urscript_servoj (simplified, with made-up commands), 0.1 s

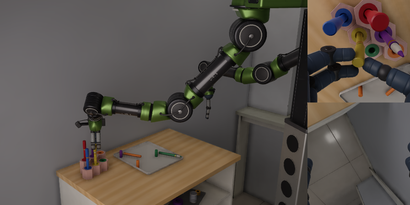R joints -30 48 44 15 -110 23, 640 131 150, 28 15 -95, 95 10 30, 126, tips 0 -75 146, 12 73 147, -12 73 147. L joints 70 34 63 39 -89 102, 349 764 126, 0 0 -100, 98 -17 0, 5, tips 0 13 130, 12 -13 131, -12 -7 130. Torso joints 711. Base. Camera -1053 940 781, 91 -28 -31, -30 -96 1
right: servoj([-0.5220, 0.8406, 0.7629, 0.2590, -1.9251, 0.4060])
right: rq_move(0)
right: set_thumb([0.000, -0.075, 0.146])
right: set_index([0.012, 0.073, 0.147])
right: set_middle([-0.012, 0.073, 0.147])
left: servoj([1.2286, 0.5961, 1.1068, 0.6862, -1.5603, 1.7806])
left: rq_move(244)
left: set_thumb([0.000, 0.013, 0.130])
left: set_index([0.012, -0.013, 0.131])
left: set_middle([-0.012, -0.007, 0.130])
set_torso([0.711])
set_base([0.000, 0.000, 0.0000])

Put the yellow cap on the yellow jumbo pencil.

left: servoj([1.2277, 0.5970, 1.0923, 0.6860, -1.5483, 1.7721])
left: rq_move(251)
left: set_thumb([0.000, 0.010, 0.129])
left: set_index([0.012, -0.010, 0.130])
set_base([0.000, 0.000, 0.0002])
